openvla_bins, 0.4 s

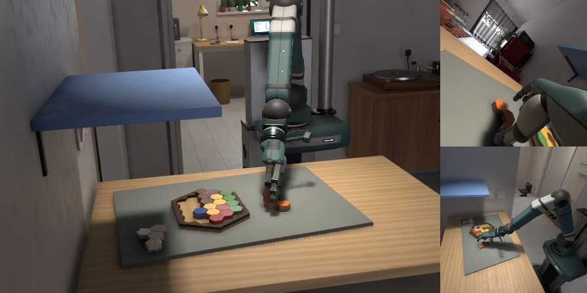R 133 116 1192, -3 100 0, -23 -1 -97, 52, tips 16 1 125, 15 92 126, 6 44 74. Base. Camera 531, -4 -95 -31

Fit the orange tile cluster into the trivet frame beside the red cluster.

103 126 135 128 139 131 137 128 128 128 128 128 128 128 128 128 128 128 128
